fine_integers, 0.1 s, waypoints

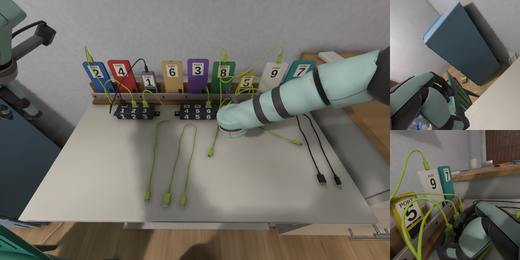R 677 -200 43, 83 -3 -55, 0 -100 5, 8, tips 16 25 90, 15 53 92, 5 37 53. L 446 325 212, -1 -1 -100, 0 -100 1, 15, tips 14 -20 90, 14 -59 92, 5 -37 62. Base. Head 0 33. Camera 240 1 433, 63 0 -77, 0 -100 0
67717,-19998,4312,27314,370,14610,797,1600,2454,9050,1507,5276,9168,540,3748,5311,44577,32489,21235,31345,-69,-85,1479,1433,-2030,9035,1406,-5867,9173,529,-3671,6211,0,0,0,-13,5752

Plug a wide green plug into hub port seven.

65356,-20083,5156,27329,1370,13107,1342,1500,2054,9150,1407,5876,9168,540,3647,5611,44471,32440,21297,31352,-65,-9,1476,1455,-2052,9038,1475,-5918,9126,531,-3685,6101,58,97,-7,36,5697
